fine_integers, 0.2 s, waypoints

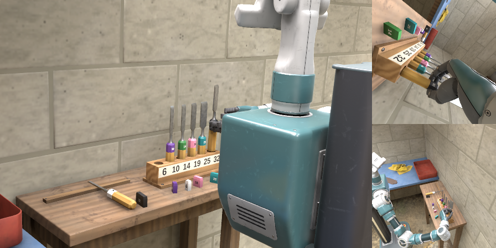R 561 -351 149, 89 43 -16, -43 90 1, 19, tips 15 29 125, 24 62 125, 6 62 125, -10 42 56, -22 42 51. Base. Camera -448 724 502, 71 -67 -24, -68 -74 5
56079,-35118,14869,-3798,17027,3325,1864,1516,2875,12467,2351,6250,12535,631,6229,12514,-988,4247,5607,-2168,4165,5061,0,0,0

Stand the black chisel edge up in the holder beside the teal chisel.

56081,-35104,12179,-3872,17086,3339,391,1670,5076,11766,2248,5257,12179,547,5232,12163,-1001,4271,5601,-2092,4083,5107,2,-8,0
